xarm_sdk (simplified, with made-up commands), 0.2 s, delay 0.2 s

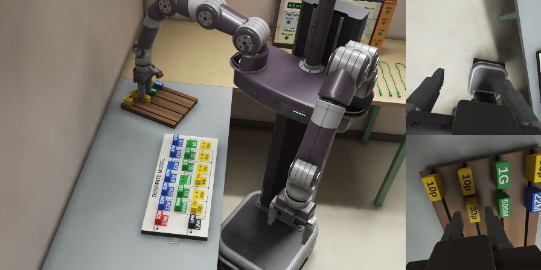R 123 -638 71, 0 1 -100, -99 -16 0, 38. L 503 241 249, 0 0 -100, 0 -100 0, 94. Base. Camera 1270 464 1270, -61 -42 -67, -60 80 4
right.set_servo_cartesian([123.2, -637.8, 70.7, 179.8, 0.6, -80.8])
right.set_gripper_position(342)
left.set_servo_cartesian([503.3, 240.9, 248.7, -180.0, 0.1, 0.0])
left.set_gripper_position(850)
base.move(0.0, 0.0, 0.0)

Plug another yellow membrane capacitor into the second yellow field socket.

right.set_servo_cartesian([123.4, -634.8, 52.4, 179.8, 0.5, -80.8])
left.set_servo_cartesian([503.1, 241.2, 248.9, -179.9, 0.1, 0.0])
